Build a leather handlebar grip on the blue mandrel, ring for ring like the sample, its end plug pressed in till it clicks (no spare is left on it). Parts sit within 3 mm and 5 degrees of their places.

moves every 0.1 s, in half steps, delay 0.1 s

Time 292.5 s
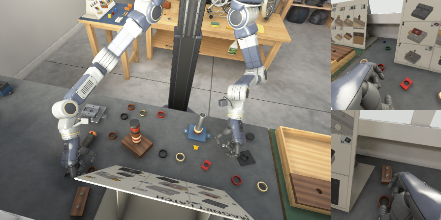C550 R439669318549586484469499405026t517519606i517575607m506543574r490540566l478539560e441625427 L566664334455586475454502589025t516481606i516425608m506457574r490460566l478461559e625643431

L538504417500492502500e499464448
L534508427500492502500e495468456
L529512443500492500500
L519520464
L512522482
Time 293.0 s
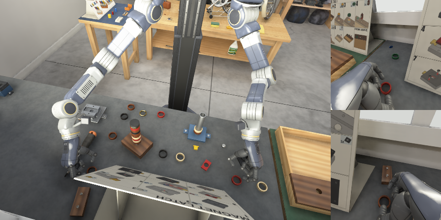C550 R439669318549586484469500405026t517519606i517575607m506543574r490540566l478539560e441625427 L575666313456586473447500585025t516481606i516425608m506457574r490460566l478461559e624634417

L506514496
L504504502
hold
hold
L500512502
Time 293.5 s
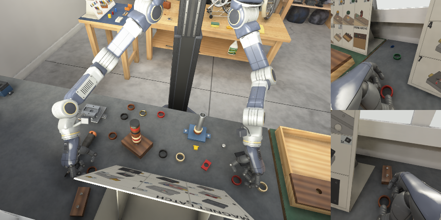C550 R439669318549586484469500405026t517519606i517575607m506543574r490540566l478539560e441625427 L577669310457586472446500584025t516481606i516425608m506457574r490460566l478461559e623634416

L500524502
L500528502
L500524502t501497501i501504500
L500516502t501496501i501505500
L502510502t501496500i501505500
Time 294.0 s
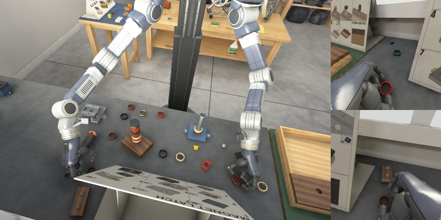C550 R439669318549586484469500405026t517519606i517575607m506543574r490540566l478539560e441625427 L577675310457586472446500584023t517480607i517427608m506457574r490460566l478461559e622635417

Li500505500
Lt499500500i500505500
Lt499502500i500502499
Lt500499499i501503498m500500497r500500498l501500498
Lt500497499r500500497
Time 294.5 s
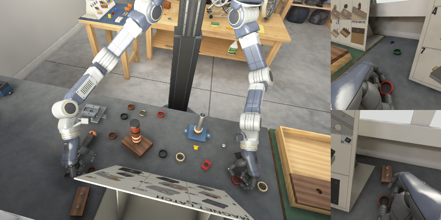C550 R439669318549586484469500405026t517519606i517575607m506543574r490540566l478539560e441625427 L577676310457586472446500584020t516479607i517432608m506457574r490460566l478461559e621636418

Lt501494499i501504499m500500497l501499497
Lt500495499i500505499m500500497r500500497
Lm500500497r500500497l501499498
Lm500500497l500500498
L500494502i501506498m500500497r500500497l500500498
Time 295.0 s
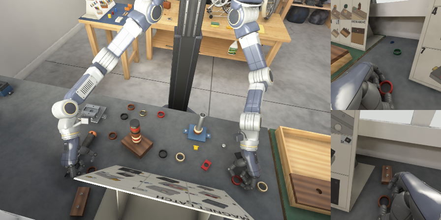C550 R439669318549586484469500405026t517519606i517575607m506543574r490540566l478539560e441625427 L577676310457586472446500584018t517477607i517431608m506457569r490460561l479460555e621636418

L500486504
L500472506m500500497r500499497l500499498e510490494
L496458510500504502500
L487446526500514502500
L477438545500522500500m500499498r500499498l500499498
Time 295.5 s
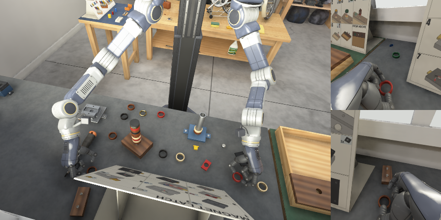C550 R439669318549586484469500405026t517519606i517575607m506543574r490540566l478539560e441625427 L576669312455585473449500586018t517477607i517431608m506457565r490459558l478459552e623634417

L467438561500524500500
L460442569502526500500e524494513
L458446571502528500500m500499499r500498499e522492509
R502498502 L458448573500528500500e518494510
L456450575500528500500e516494508
